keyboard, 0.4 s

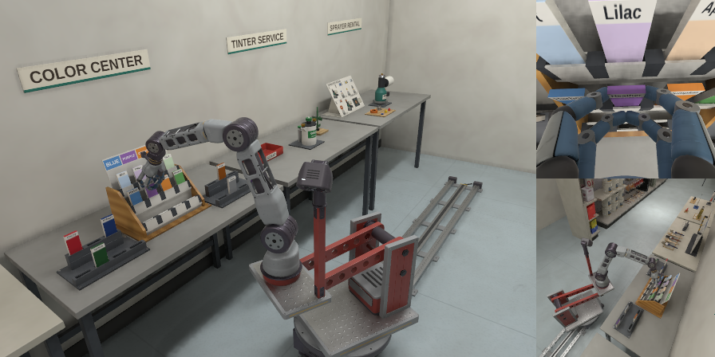R -567 718 1586, -36 88 30, 63 -1 77, 43, tips 18 -28 146, 18 31 146, -18 5 140, -18 -5 140. Base. Camera 903, -2 41 91, 100 6 0

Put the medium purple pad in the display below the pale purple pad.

> d1 f7 s1 x15 thumb 0 -7 5 index -1 10 9 middle 0 3 3 ring 0 -3 3
